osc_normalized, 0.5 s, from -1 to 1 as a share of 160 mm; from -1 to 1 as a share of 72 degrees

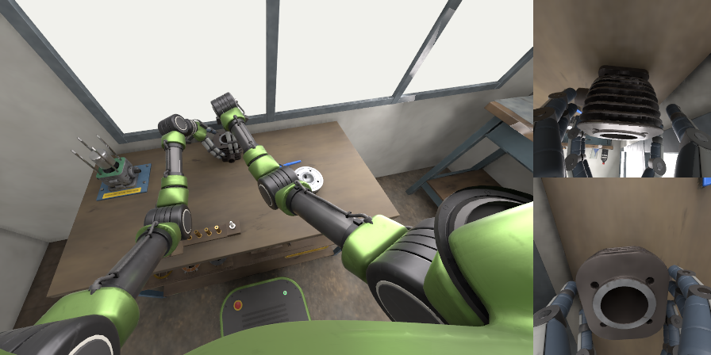R 765 1 90, 0 0 -100, -100 0 0, 124, tips 0 -71 146, 12 70 147, -12 69 146. L 764 64 77, 0 -58 -82, 100 0 0, 124, tips 0 71 145, 12 -70 147, -12 -70 146. Base. Camera 106 -15 709, 56 -12 -82, -22 -98 0

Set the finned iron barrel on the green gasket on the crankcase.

[0.000, 0.000, -0.012, 0.000, 0.000, 0.000, -0.78, 0.000, 0.043, 0.000, 0.000, -0.048, 0.003, 0.000, -0.059, 0.001, -0.002, -0.005, -0.008, 0.000, 0.000, 0.000, -0.77, 0.000, -0.050, 0.000, 0.000, 0.048, 0.000, 0.000, 0.049, 0.000, 0.000, 0.000, 0.000]
